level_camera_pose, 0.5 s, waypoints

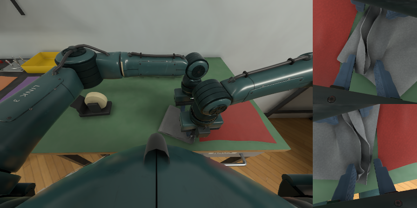R 137 381 184, 10 99 9, 99 -11 3, 30. L 131 383 269, 10 99 -11, -99 10 -3, 32. Base. Head 0 50. Camera 1226, 0 77 64, 100 0 0
R534595296510599509599489503030 L533596317510599489401510497032 B500500500 E500500

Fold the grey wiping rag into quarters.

R536589296509599510600491503031 L534589317509599490400509497032 E501500
